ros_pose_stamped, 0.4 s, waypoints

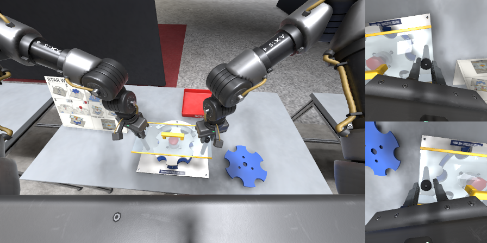R 370 -108 163, 0 0 -100, -25 97 0, 36. L 394 191 162, 0 0 -100, 42 91 0, 26. Base. Head 0 54. Camera 123 0 639, 58 0 -81, 0 -100 0
right_pose: {position: {x: 0.3705, y: -0.1078, z: 0.1627}, orientation: {x: 0.127, y: -0.992, z: 0.000, w: 0.001}}
right_gripper: {position: 0.0356}
left_pose: {position: {x: 0.3942, y: 0.1915, z: 0.1622}, orientation: {x: 0.214, y: 0.977, z: -0.001, w: 0.001}}
left_gripper: {position: 0.0257}
base: {forward: 0.0000, left: 0.0000, turn_left: 0.000}
head: {pan: -0.001, tilt: 0.948}

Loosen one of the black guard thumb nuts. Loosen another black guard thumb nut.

right_pose: {position: {x: 0.3703, y: -0.1076, z: 0.1626}, orientation: {x: 0.118, y: -0.993, z: 0.000, w: 0.001}}
left_pose: {position: {x: 0.3946, y: 0.1917, z: 0.1629}, orientation: {x: 0.223, y: 0.975, z: -0.001, w: 0.001}}
left_gripper: {position: 0.0407}
